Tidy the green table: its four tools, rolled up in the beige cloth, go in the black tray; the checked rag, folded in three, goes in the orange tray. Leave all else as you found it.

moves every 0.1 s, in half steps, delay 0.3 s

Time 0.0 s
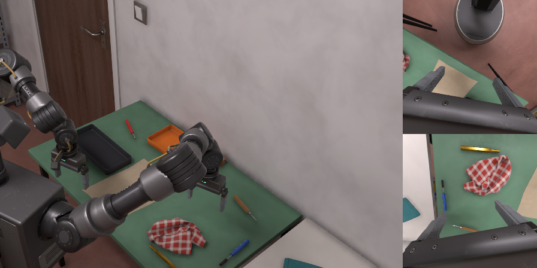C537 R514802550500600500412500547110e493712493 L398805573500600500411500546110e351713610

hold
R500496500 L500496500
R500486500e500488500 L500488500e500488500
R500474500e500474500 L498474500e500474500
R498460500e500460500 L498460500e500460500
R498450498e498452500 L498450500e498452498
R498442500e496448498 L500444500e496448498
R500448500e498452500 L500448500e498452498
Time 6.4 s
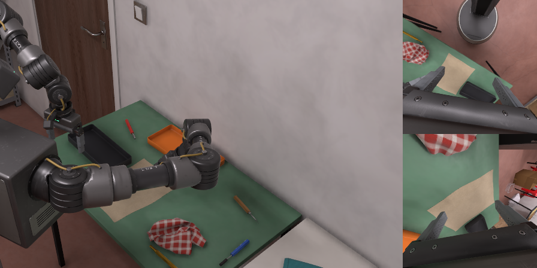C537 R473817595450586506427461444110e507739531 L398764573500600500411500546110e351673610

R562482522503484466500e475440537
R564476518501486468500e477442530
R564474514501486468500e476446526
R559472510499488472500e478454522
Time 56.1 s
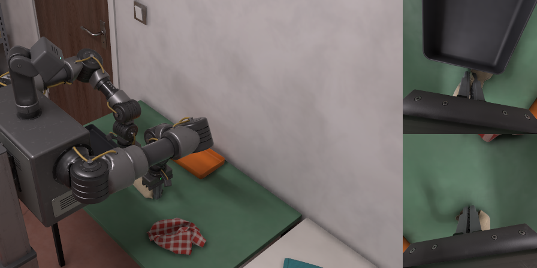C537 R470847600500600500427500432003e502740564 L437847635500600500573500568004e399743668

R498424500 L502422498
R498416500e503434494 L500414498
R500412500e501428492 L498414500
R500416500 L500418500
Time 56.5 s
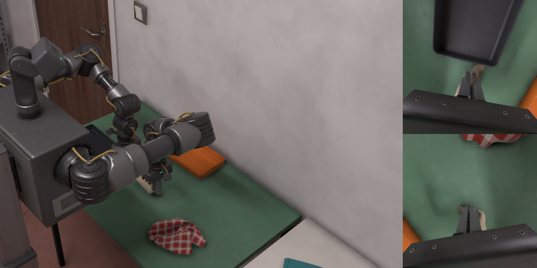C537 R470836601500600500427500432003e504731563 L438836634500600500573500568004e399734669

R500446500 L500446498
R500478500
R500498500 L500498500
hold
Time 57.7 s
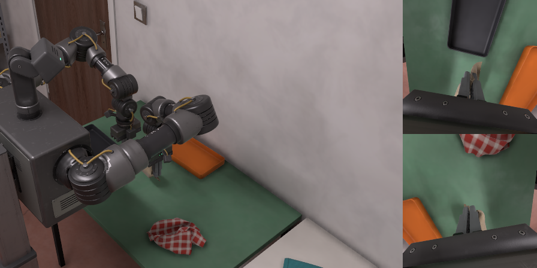C537 R469819601500600500427500431003e504719561 L437819635500600500573500569004e396723670

B498500505
B498500505
B498500506
B498500506
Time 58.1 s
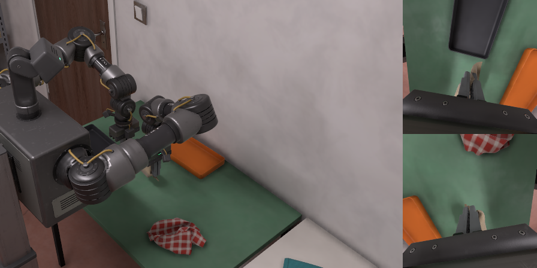C537 R468819601500600500428500430003e503719562 L435819635500600500572500570004e394723670

B498500507
B497500508
B497500508
B497500508
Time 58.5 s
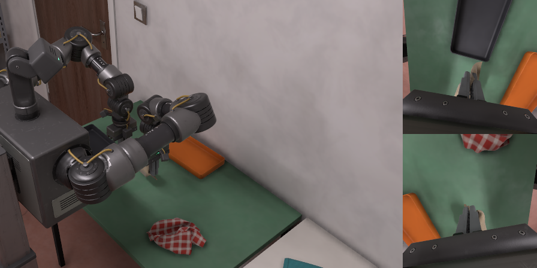C537 R466819602500600500429500429003e502719564 L433819635500600500571500571004e391723670

B497500508
B497500509
B497500509
B496500509
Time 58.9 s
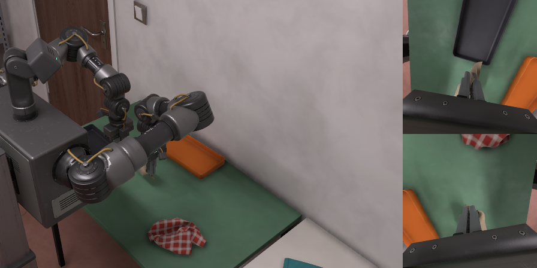C537 R463819604500600500431500427003e500719566 L429819636500600500569500573004e386723669

B496500509
B497500508
B497500508
B497500509
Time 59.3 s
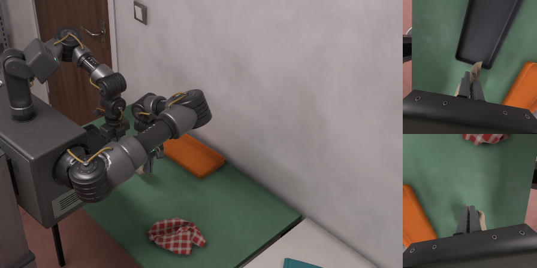C537 R460819605500600500433500426003e498719569 L426819636500600500567500574004e381723668

B497500509
B497500508
B497500508
B497500507
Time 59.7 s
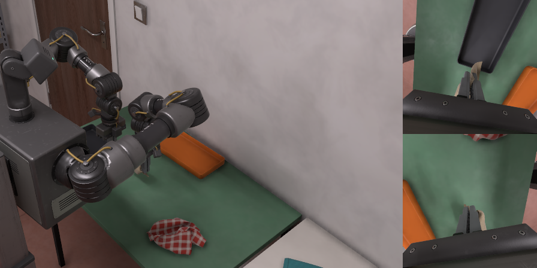C537 R458819606500600500435500424003e496719571 L422819636500600500565500576004e377723667

B498500507
B498500507
B498500506
B498500505
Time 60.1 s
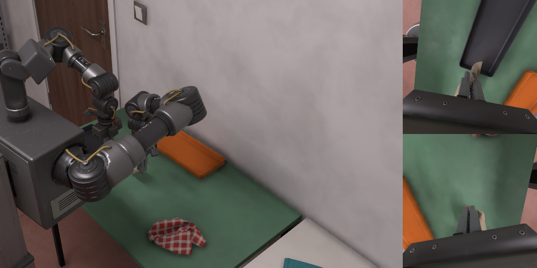C537 R455819607500600500437500423003e495719572 L419819637500600500563500577004e374723667

B499500504
B499500504
B499500504
hold
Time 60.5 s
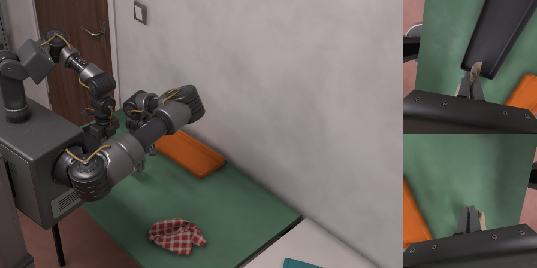C537 R453819608500600500438500422003e494719574 L417819637500600500562500578004e371723666

hold
hold
B499500501
hold
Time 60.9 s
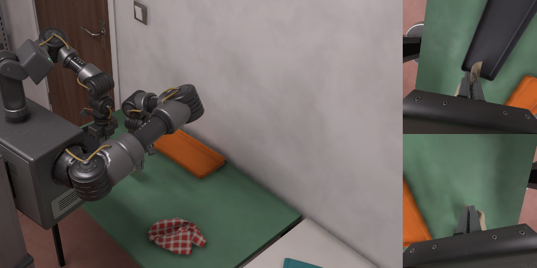C537 R453819608500600500439500421003e493719574 L416819637500600500561500579004e370723666

B499500502
B499500502
B499500503
B499500504
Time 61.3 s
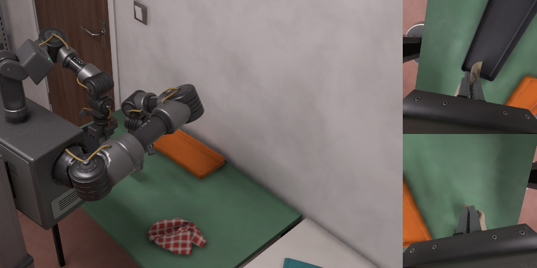C537 R452819608500600500439500421003e493719575 L415819637500600500561500579004e369723666

B498500505
B498500506
B498500506
B498500506
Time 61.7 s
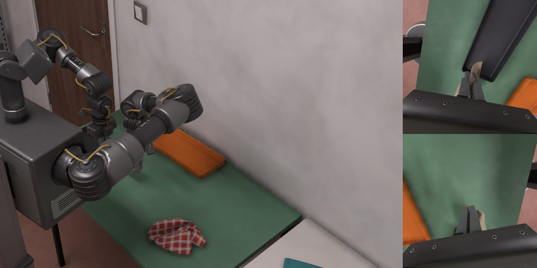C537 R451819609500600500440500420003e492719576 L414819637500600500560500580004e367723665

B497500507
B497500507
B497500508
B497500508
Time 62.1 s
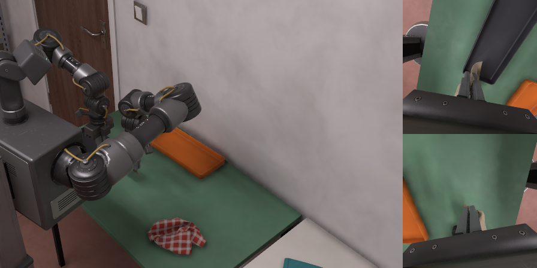C537 R449819609500600500441500419003e491719577 L412819637500600500559500581004e365723665

B497500509
B497500509
B497500509
B497500509
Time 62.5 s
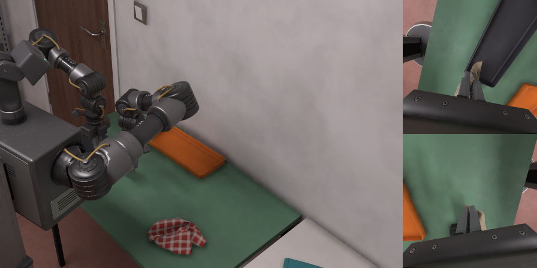C537 R446819610500600500443500418003e488719579 L408819637500600500557500582004e360723663

B497500509
B496500509
B496500509
B497500508
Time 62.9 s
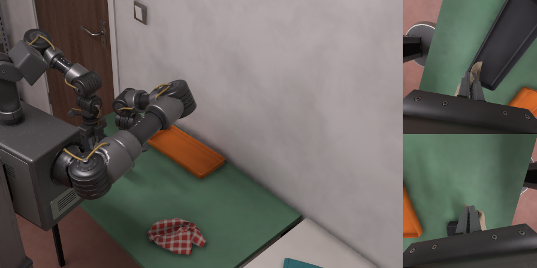C537 R443819611500600500445500416003e486719581 L404819637500600500555500584004e356723662

B497500508
B497500508
B497500508
B498500507
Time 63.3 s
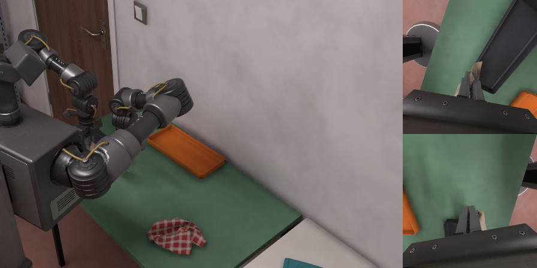C537 R440819612500600500447500415003e484719583 L400819636500600500553500585004e351723660

B498500507
B497500507
B497500506
B498500505
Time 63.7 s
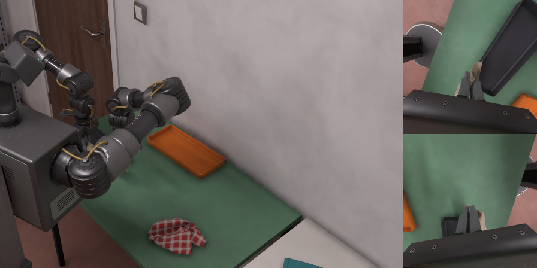C537 R438819613500600500449500414003e482719584 L397819636500600500551500586004e348723659

B499500505
B499500504
B499500503
B499500502
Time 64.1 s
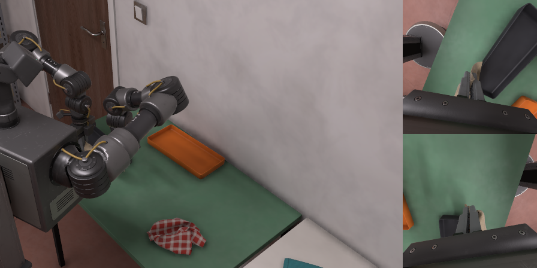C537 R436819613500600500451500413003e481719585 L395819636500600500549500587004e346723658

B499500502
hold
hold
B500500501
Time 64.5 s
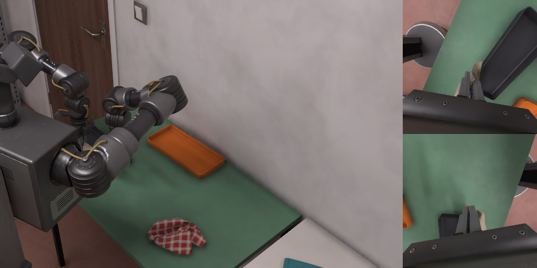C537 R435819613500600500452500413003e480719586 L394819636500600500549500587004e344723657

B499500503
B498500505
B498500506
B498500507
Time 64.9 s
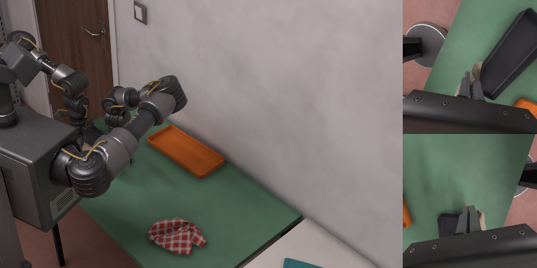C537 R434819613500600500452500412003e480719586 L393819636500600500548500588004e344723657

B497500508
B497500509
B497500509
B497500508
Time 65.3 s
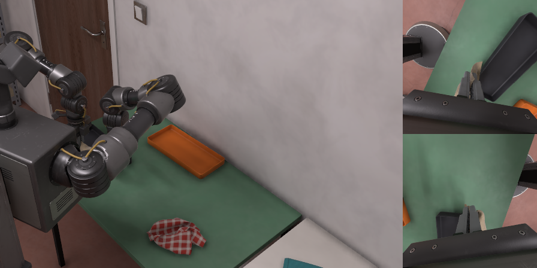C537 R432819614500600500454500411003e478719588 L391819635500600500547500588004e340723655

B497500507
B497500506
B498500506
B498500505
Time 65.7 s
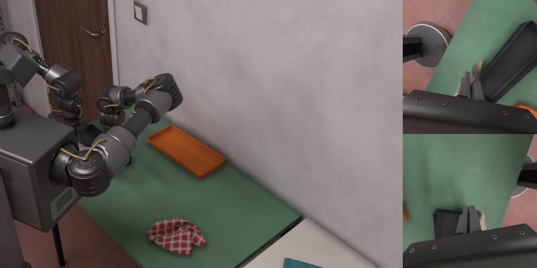C537 R429819614500600500456500410003e476719589 L388819635500600500545500590004e337723654

hold
hold
hold
hold
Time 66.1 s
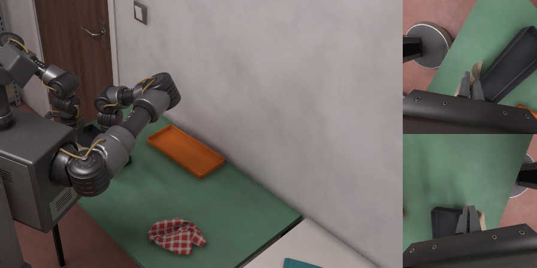C537 R427819614500600500457500410003e474719590 L385819634500600500543500590004e334723652

R490500523500508500500 L497500534500508500500
R478502546500518500500 L495502569500516500500
R470504561500522500500 L493504591500520500500
R470506563500522500500 L493506593500522500500
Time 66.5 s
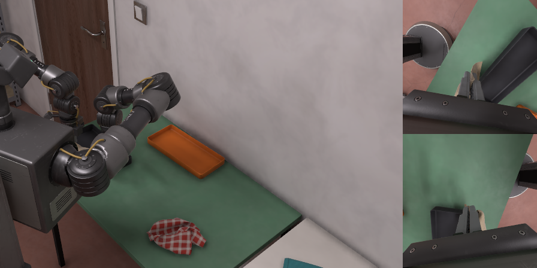C537 R427819615500600500457500410003e473719590 L385819634500600500543500590004e333723653

R472504561500522500500 L495504591500522500500
R474504561502522500500 L495502589502522500500
R472502561502522502500 L495502589502522498500e506494497
R472504561500522502500 L495502589502522498500
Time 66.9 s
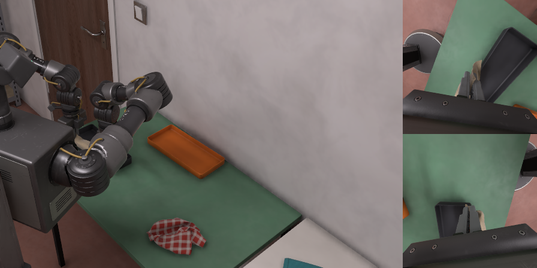C537 R422820626500600499444500417003e464722595 L384820652499600499556501583004e330723653

R472504561500522500500 L495502589500522500500
R475504557502522500500 L496502585500522500500
R483502536502514500500 L497502555
L498500522502506500500
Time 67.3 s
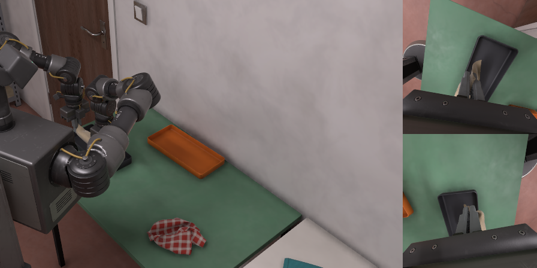C537 R417820637500600500433499425003e456725598 L383821667500600500566500575004e331722653

hold
hold
hold
hold
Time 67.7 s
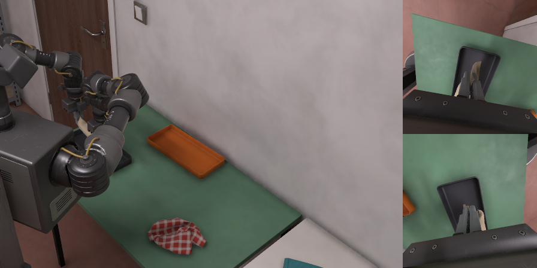C537 R414821645500600500426500433003e448727600 L382821679500600500574500568004e334723653

hold
R500498500
hold
hold
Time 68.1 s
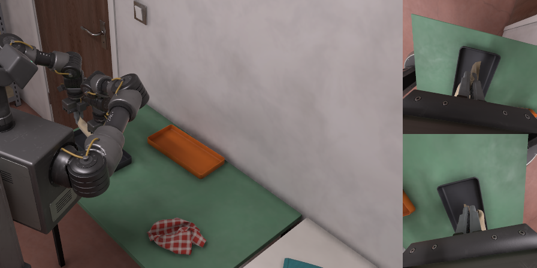C537 R414821645500600500426500432003e448727600 L382821679500600500574500568004e334723653

hold
hold
hold
hold
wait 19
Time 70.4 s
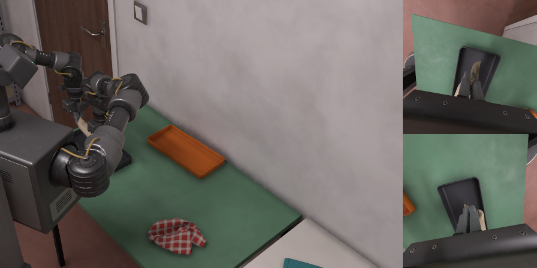C537 R414821645500600500426500432003e448727600 L382821679500600500574500568004e334723653

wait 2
R506526499500498500500e500512502 L504526496500498500500
R512554499500496500500e498530502 L507554493500496500500
R516568502500496500500 L512568497500496500500
R519560510 L517560506
R519552514 L518552514
R518546516 L520546516
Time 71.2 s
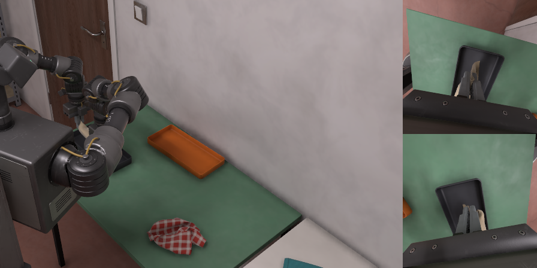C537 R415828645500600500428500431003e448730600 L383828678500600500572500569004e336727653

R518542516 L518542516
R516540517 L516540515
R509534509 L509534507
R500526500 L502526500e508532497
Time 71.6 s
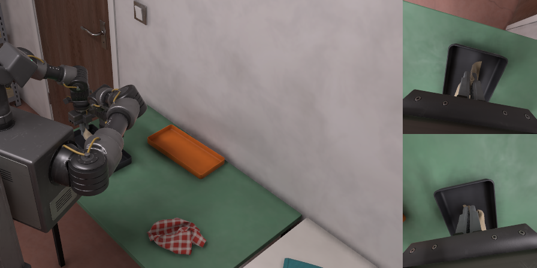C537 R419838648500600500428500431003e446738600 L387838681500600500572500569004e342736651

R498512496 L498514498
hold
R500500500
hold
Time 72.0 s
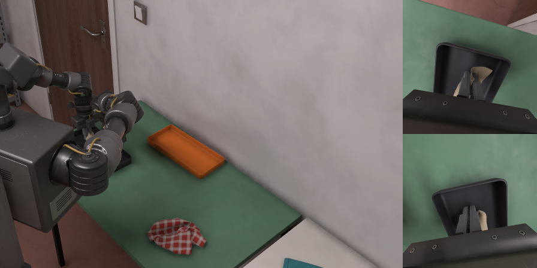C537 R420845649500600500428500431003e443745600 L388845682500600500572500569004e346744648

hold
R502500498500498500517 L498498500500500500516
R504498496500498500537 L496496502500500500536
R504494498500500500500 L496494504
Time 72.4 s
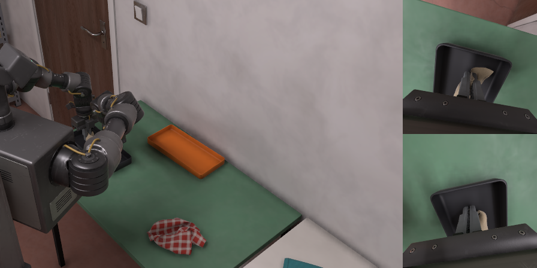C537 R421845649500600500428500431003e443745600 L388845682500600500572500569004e346744648

R502494498500500500536 L498494502500500500540
R500492500 L500492500500500500528
R500486500 L500486498
R500466498 L498466500
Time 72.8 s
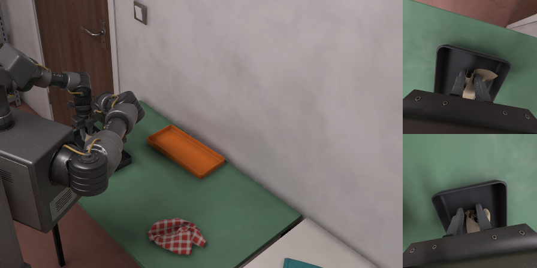C537 R421844648500600500428500430043e444744600 L388844683500600500572500569036e346744649

R499444494500502500540 L496444498500500500540
R496424484 L484424498
R493412471 L471412493
R492404459 L459404492
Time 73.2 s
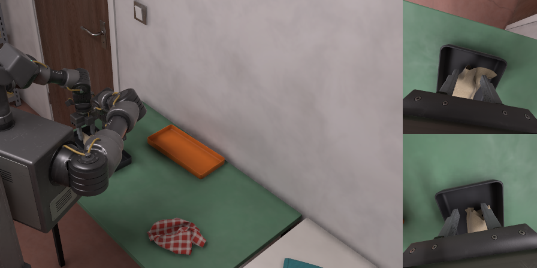C537 R421838648500600500428500431064e447740600 L387838683500600500572500569064e343739650

R491408455 L455408490
R495440468 L467440493
R497476486
L500500500
